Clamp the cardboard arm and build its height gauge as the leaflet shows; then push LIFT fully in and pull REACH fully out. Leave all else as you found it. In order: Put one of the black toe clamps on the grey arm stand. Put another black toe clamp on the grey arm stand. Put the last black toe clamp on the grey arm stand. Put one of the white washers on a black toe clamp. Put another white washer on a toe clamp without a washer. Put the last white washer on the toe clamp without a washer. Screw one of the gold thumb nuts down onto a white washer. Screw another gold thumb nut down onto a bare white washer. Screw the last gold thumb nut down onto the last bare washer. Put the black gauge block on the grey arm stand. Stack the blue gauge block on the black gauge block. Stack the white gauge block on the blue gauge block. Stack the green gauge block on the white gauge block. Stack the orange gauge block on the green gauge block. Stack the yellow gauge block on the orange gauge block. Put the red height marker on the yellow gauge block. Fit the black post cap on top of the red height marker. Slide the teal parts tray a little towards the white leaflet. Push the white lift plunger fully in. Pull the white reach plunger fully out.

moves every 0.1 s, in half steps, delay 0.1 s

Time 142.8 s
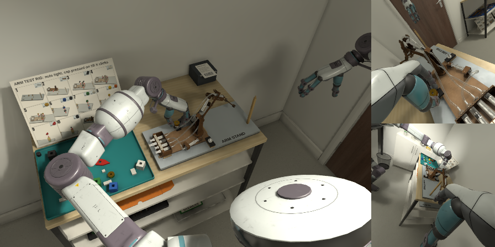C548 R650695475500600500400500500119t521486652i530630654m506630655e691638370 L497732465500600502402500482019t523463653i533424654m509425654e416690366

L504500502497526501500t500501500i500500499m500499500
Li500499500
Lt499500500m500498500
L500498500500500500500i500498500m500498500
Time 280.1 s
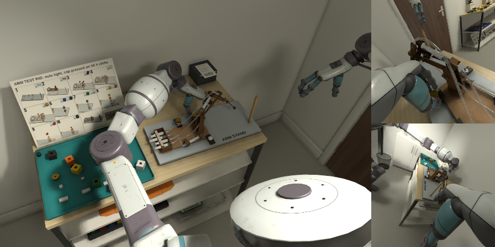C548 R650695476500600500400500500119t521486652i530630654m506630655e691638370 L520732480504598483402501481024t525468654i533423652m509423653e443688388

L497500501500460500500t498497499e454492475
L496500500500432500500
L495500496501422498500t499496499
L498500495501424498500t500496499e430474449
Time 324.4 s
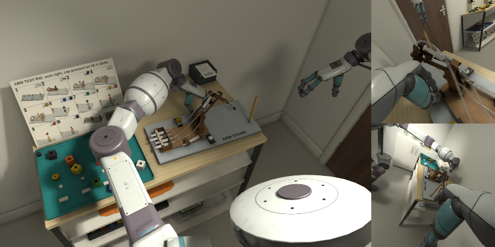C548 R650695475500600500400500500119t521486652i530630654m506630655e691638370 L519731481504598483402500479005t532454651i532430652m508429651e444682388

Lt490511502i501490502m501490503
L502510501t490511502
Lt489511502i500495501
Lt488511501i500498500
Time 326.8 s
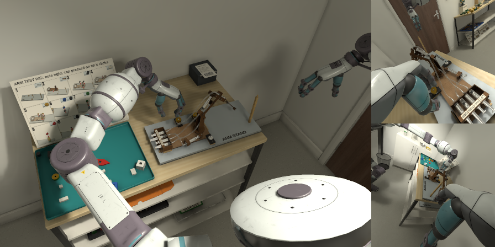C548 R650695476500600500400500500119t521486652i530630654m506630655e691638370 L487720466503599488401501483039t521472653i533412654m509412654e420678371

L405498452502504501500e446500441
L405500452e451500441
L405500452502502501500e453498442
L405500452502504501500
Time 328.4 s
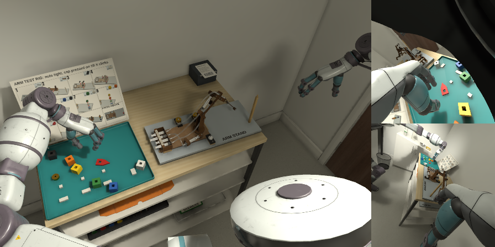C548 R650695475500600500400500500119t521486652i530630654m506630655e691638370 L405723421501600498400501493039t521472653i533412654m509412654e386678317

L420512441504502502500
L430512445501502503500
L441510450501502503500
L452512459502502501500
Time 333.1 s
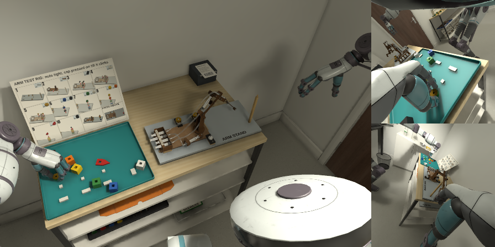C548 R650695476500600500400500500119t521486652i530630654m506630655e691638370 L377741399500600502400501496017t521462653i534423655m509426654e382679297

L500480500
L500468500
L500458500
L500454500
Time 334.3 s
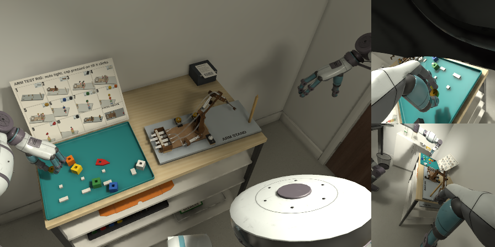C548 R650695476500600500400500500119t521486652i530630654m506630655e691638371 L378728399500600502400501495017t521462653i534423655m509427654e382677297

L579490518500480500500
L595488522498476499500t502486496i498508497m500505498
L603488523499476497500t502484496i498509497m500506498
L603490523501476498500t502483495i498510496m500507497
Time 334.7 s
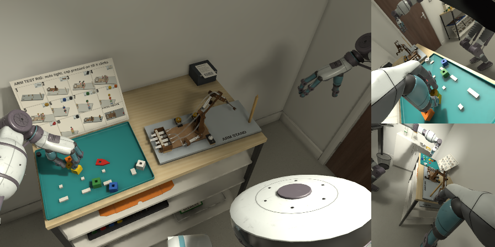C548 R650695475500600500400500500119t521486652i530630654m506630655e691638371 L396726403500600500402500480017t521462653i534423655m509427654e382677293

L600490524501474498500m499507498
L602488525502474496500
L602488525502474496500i498510497e497492501
L604490526502474496500
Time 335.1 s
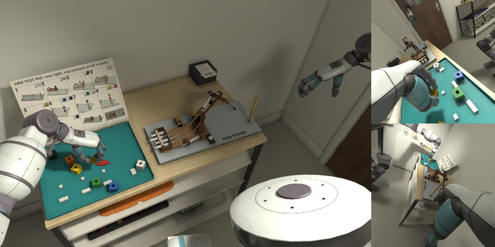C548 R650695476500600500400500500119t521486652i530630654m506630655e691638371 L418724408501600499408500462016t521462653i534424654m508427654e382677292

L604488526501476498500
L602490525501476498500
L602490525502474496500
L604492526502474496500
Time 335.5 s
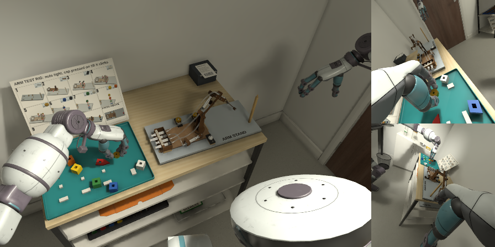C548 R650695476500600500400500500119t521486652i530630654m506630655e691638370 L441722414501600499416501445016t521462653i533423654m508427654e382676296

L603490528503474499500e505496541
L603490529503474499500
L603490527502476496500
L603492528502476496500
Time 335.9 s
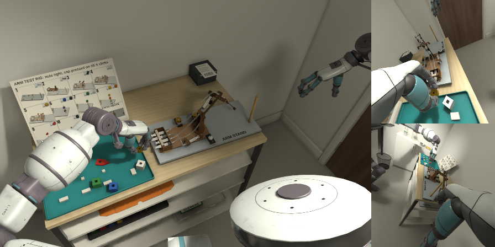C548 R650695476500600500400500500119t521486652i530630654m506630655e691639371 L463720419502600499429501430016t521462653i533423654m508427654e384676305

L601492529503474499500
L601492529503474499500
L603492529501476498500e527496582
L604494532501476498500e532494589
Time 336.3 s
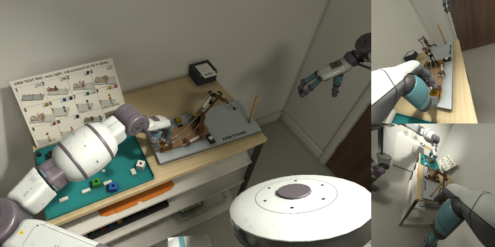C548 R650695476500600500400500500119t521486652i530630654m506630655e691638371 L485719425504600500443502418016t521462653i533423654m508427654e388677320

L601494533503474499500e543496596
L601498533503474499500e545498594
L601496533503474499500e555498598
L600498535503476499500e561500599
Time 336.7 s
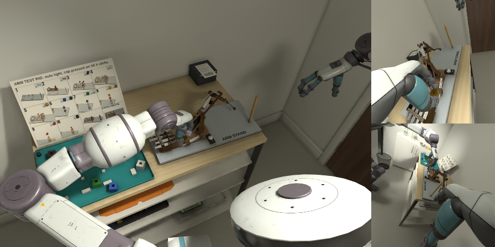C548 R650695476500600500400500500119t521486652i530630654m506630655e691638370 L507718432505600500460502408016t521462653i533423654m508427654e396676341

L597500538503476499500e568500597
L591504537503476499500e571500590
L578506537503480499500e569500578
L562508534502484501500
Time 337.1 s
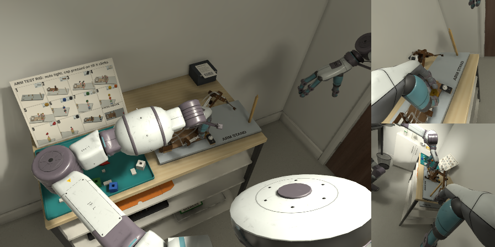C548 R650695476500600500400500500119t521486652i530630654m506630655e691638370 L527718440506600502477503403016t521462653i533423654m508427654e411676362

L541510528502488501500
L524508521503492499500
L511510515501494498500t501486496i499509497m500506497
L506508511500496500500t501489498i499508498m500504498
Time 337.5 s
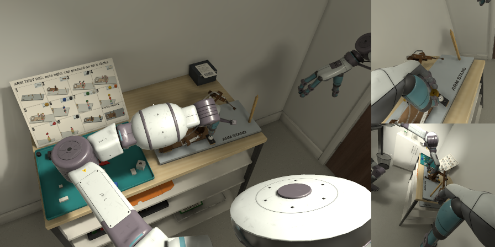C548 R650695476500600500400500500119t521486652i530630654m506630655e691638371 L535720446506600503485504401016t521462653i533423654m508427654e421677372

L504506510502496501500
L502504510
L502504505t501488497
hold
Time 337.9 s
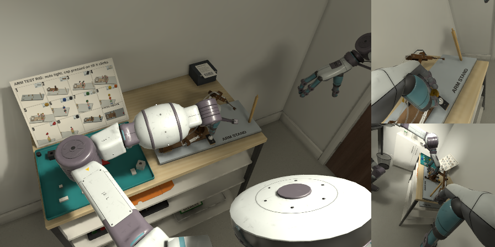C548 R650695476500600500400500500119t521486652i530630654m506630655e691638370 L536722448506600504487504401017t521463653i534424655m508427654e423678374

hold
L500500500
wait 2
L500510500499500502500
L498520499497500503500
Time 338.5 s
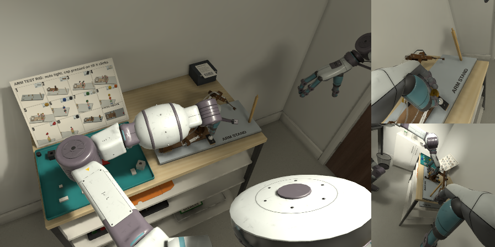C548 R650695476500600500400500500119t521486652i530630654m506630655e691638370 L536722448506600504487504401017t521463653i534424655m508427654e423678374

L498526499496500505500
L500524500498500506500e505498504
L501516498
L501508498t502487496
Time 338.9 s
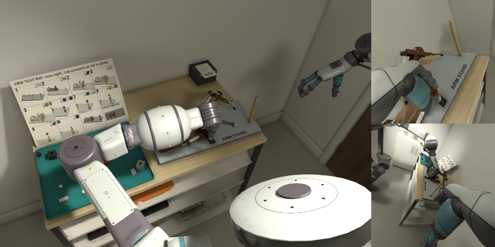C548 R650695476500600500400500500119t521486652i530630654m506630655e691638370 L536727448502600501487502401017t521463653i534424655m508427654e424679375

L498508499
L499506502t501488497
L500504500
hold
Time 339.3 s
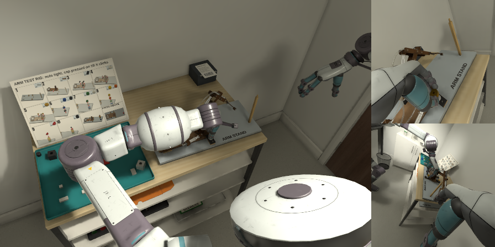C548 R650695476500600500400500500119t521486652i530630654m506630655e691638370 L536729448502600502487502401017t521462653i534424655m508427654e424679375

Lt501486496i498509497m500505498
Lt502485496i498510497m500506498
L500502500t502483495m500507497
L500494500
L500484500m500506497
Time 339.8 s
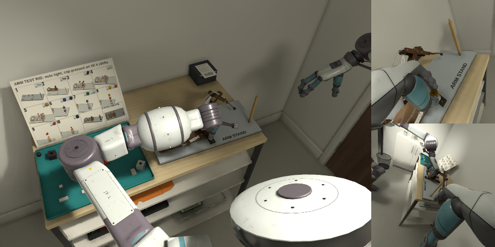C548 R650695476500600500400500500119t521486652i530630654m506630655e691638371 L536729448502600502487502401016t521462653i534424655m509427654e424680375

L500478500t501489497i499508497m500504498
L500478500
L500478500
L500480500t502488497
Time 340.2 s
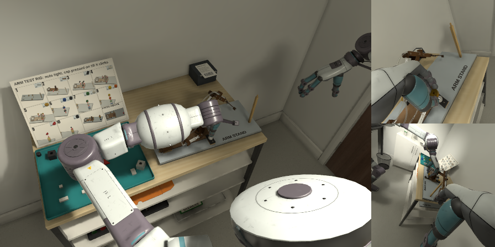C548 R650695476500600500400500500119t521486652i530630654m506630655e691638370 L536724448502600502487502401017t521463653i534424654m509427654e424678375

L500488500
hold
hold
L500510500499500502500
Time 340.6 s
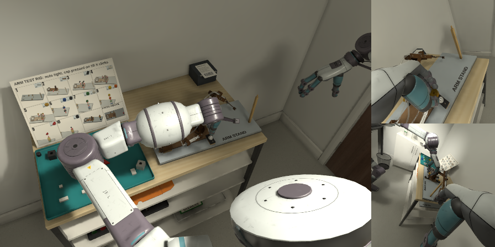C548 R650695476500600500400500500119t521486652i530630654m506630655e691638370 L536722448502600502487502401017t521463653i534424654m509427654e424677375

L498520499
L497526501501500503500
L497524501e502504501
L500516500
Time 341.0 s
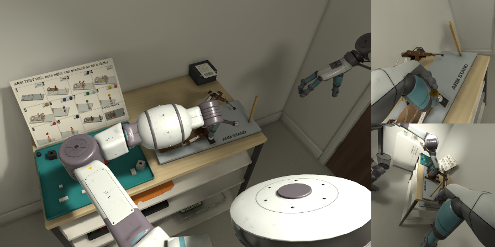C548 R650695476500600500400500500119t521486652i530630654m506630655e691638370 L535726448501600502487502401017t521463653i534424654m509427654e424679375

L500506500
L500504500
L500506500
L500506500
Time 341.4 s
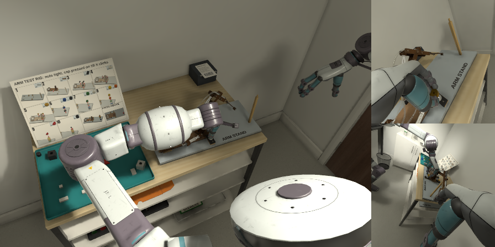C548 R650695476500600500400500500119t521486652i530630654m506630655e691638370 L535728448501600502487502401017t521463653i534424654m509427654e424679375

L500506500
hold
Lt502487497i498508498m500504499
Lt502485496i498509497
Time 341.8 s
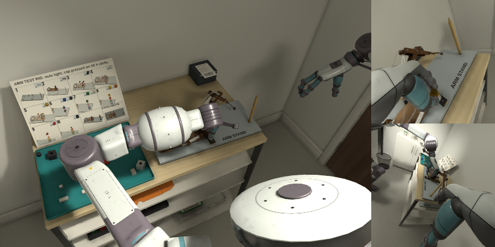C548 R650695475500600500400500500119t521486652i530630654m506630655e691638370 L535729448501600502487502401017t521463653i534424654m509427654e424679375

Lt502483495i498510497m500505498
Lt502483495m500506497
L500498500
L500492500i498511497
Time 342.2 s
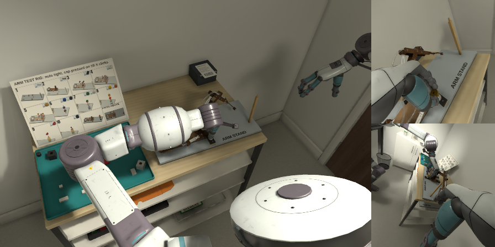C548 R650695475500600500400500500119t521486652i530630654m506630655e691638371 L535729448501600502487502401016t521462653i534424654m509427654e424679375

L500492500t502486496i498510497m500505498
Lt501488497i498508497m500504499
hold
hold
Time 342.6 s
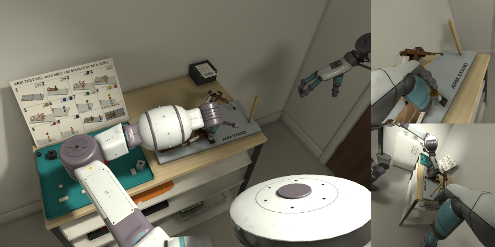C548 R650695476500600500400500500119t521486652i530630654m506630655e691638370 L535728448501600502487502401017t521463653i533423654m509427654e424679375

hold
L498502499
hold
L500502500
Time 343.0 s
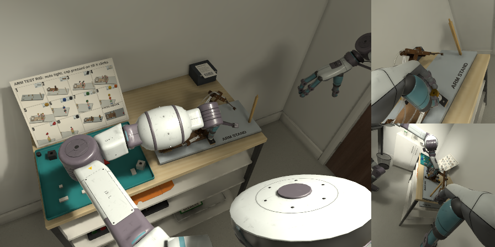C548 R650695476500600500400500500119t521486652i530630654m506630655e691638370 L535728448501600502487502401017t521463653i533423654m509427654e424679375

L500504500
L500506500
L500506500
L500506500
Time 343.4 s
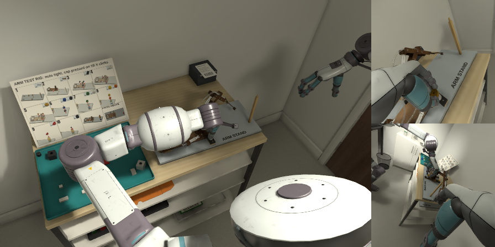C548 R650695476500600500400500500119t521486652i530630654m506630655e691638370 L535729448501600502487502401017t521463653i533423654m509427654e424679375

hold
Lt502485496i499509498m499505498
Lt502483495i499510497m499506497
Li498511497
hold
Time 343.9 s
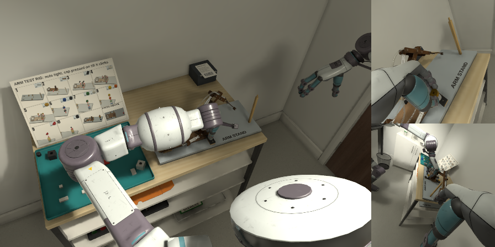C548 R650695475500600500400500500119t521486652i530630654m506630655e691638370 L535729448501600502487502401017t521462653i534423654m509427654e424680375

L499498502
L499492502
L500492500t501486496i499510497m500505498
Lt501489498i499508498m500504499
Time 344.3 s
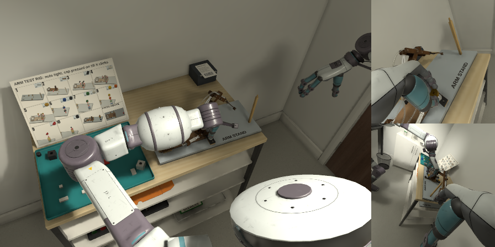C548 R650695476500600500400500500119t521486652i530630654m506630655e691638370 L535728448501600502487502401016t521462653i533423655m509427654e424679375

hold
Lt501488497
hold
hold
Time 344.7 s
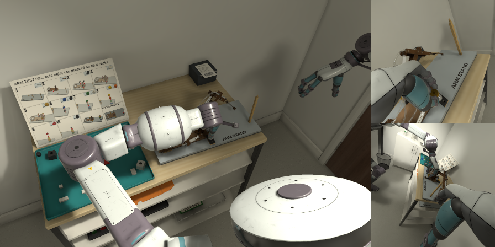C548 R650695476500600500400500500119t521486652i530630654m506630655e691638370 L535728448501600502487502401017t521463653i534424655m509427654e424679375

L502500496503500503500
L502500494504500506500
L504502495
hold
